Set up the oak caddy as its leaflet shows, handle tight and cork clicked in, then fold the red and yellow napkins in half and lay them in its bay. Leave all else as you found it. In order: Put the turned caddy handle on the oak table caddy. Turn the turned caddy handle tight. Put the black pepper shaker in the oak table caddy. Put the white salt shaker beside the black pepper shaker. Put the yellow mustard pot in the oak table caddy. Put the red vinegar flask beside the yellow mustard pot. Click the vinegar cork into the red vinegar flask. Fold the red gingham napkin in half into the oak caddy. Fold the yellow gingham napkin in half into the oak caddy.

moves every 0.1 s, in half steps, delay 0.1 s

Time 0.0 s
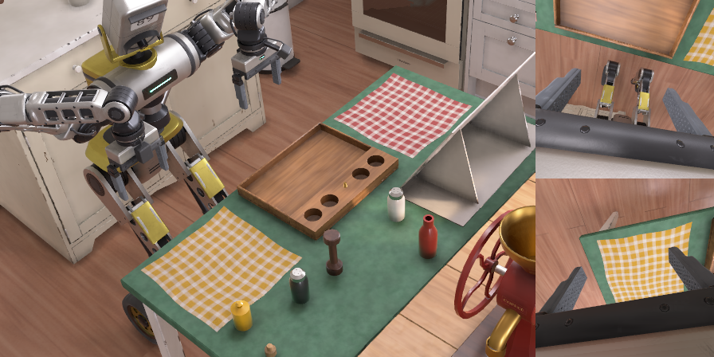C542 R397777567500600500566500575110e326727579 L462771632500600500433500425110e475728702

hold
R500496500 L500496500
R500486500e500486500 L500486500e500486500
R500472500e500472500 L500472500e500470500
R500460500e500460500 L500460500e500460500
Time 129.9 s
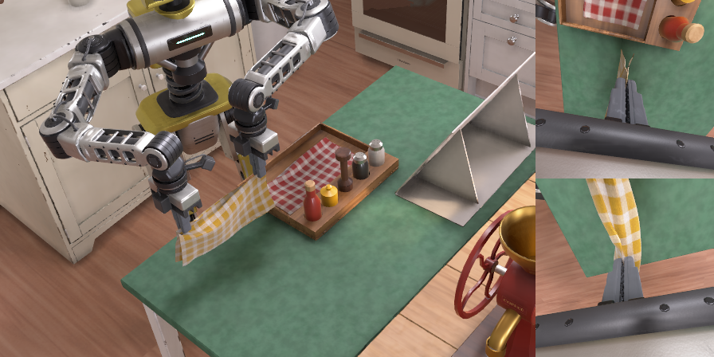C542 R425784539500600500571500430002e362742571 L464784578500600500571500430002e504724638

R569502566e540496501 L568504568
R568504568 L567504570
R569504566 L567504570
R569504566500498500500 L566504567500498500500
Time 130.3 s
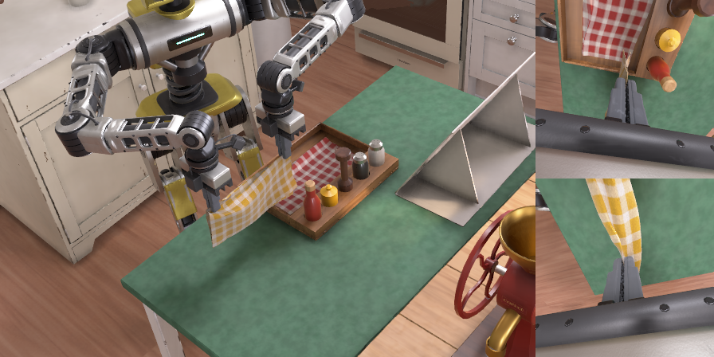C542 R440784553500600500571501430002e371741572 L479784593500600500571500430002e519724653

R569504566 L566504567
R569502566 L568504568
R569502566 L568502568503498499500e541502581
R569502566501498498500 L566502567e534500581
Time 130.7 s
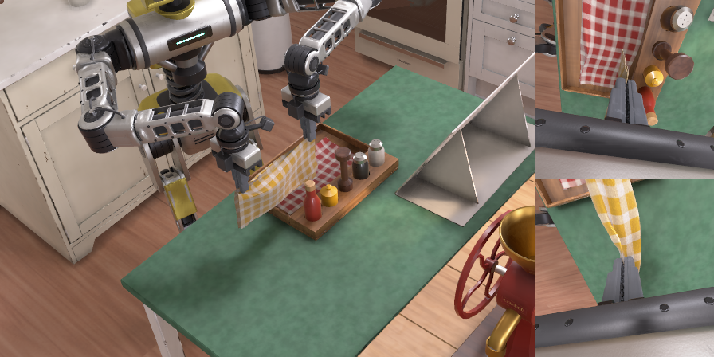C542 R455785567499600500572501430002e384741574 L493785607500600500572500431002e530725670

R567504565 L566502567
R567504565 L566504567
R569502566 L566502567
R559502559 L557502559
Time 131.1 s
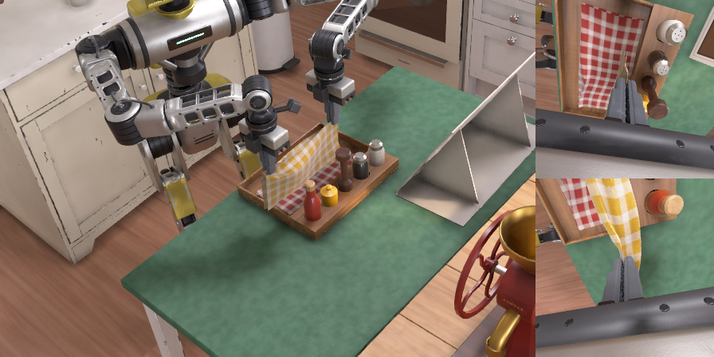C542 R470785582500600501572501431002e398741580 L508785622500600500572500431002e535728689

R546502545500498500500 L545502547500498500500
R527502526 L528502528
R510500510
hold
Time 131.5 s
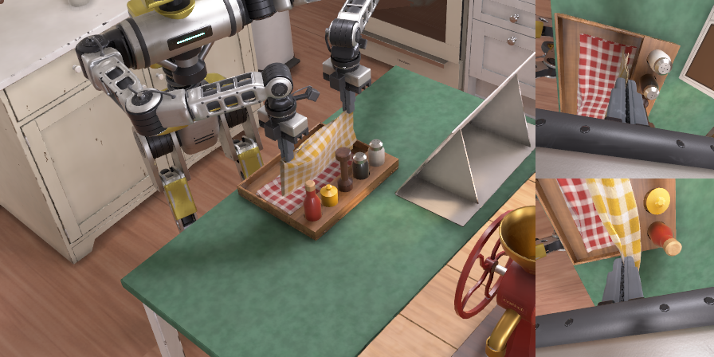C542 R476786588500600501573501431002e405740584 L514786629500600500573500432002e536730698

hold
hold
R500524496498500499500 L504522500
R498546495 L504546500
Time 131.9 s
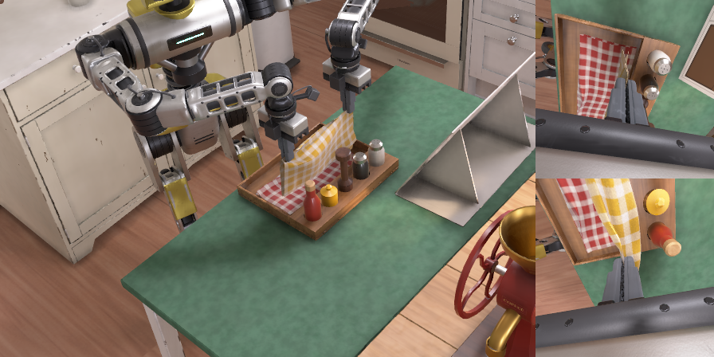C542 R476787588500600500573500431002e405741583 L514787629500600500573500432002e536731697

R490554502 L498554508
R483548511 L487548516
R473544522 L476542524
R468540526 L471540530501500498500e501506512
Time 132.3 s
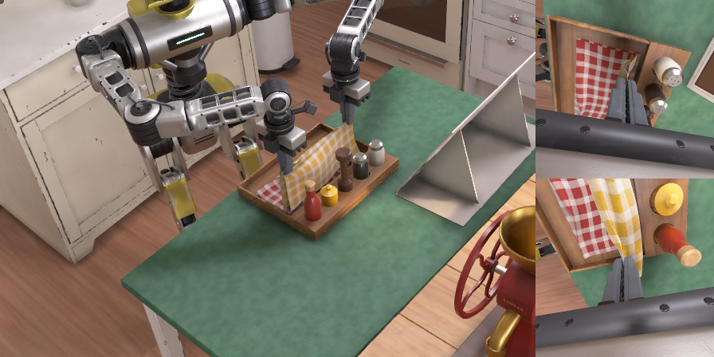C542 R473798590501600500573499431002e401747581 L512798631500600500573500432002e537735699

R466538530 L467540532
R464540530 L466538534
R464540530 L466540534
R465542531 L467540532
